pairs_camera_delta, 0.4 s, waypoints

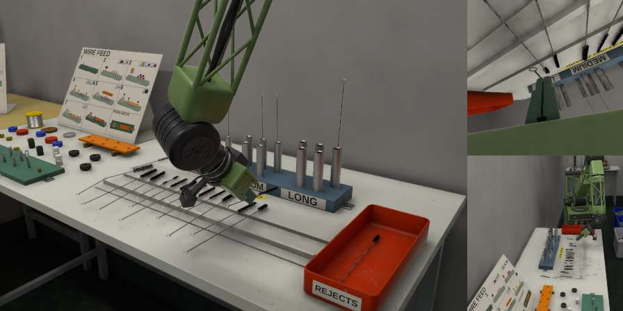R 36 88 872, 46 50 73, -66 -36 66, 0. Base. Camera 1206, -1 -94 -33

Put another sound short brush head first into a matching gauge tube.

position x=-35 y=-76 z=+53 rotation rx=+19.3 ry=+20.1 rz=+31.7 grip=-1 | base forward=+0 left=+0 turn_left=+0.0
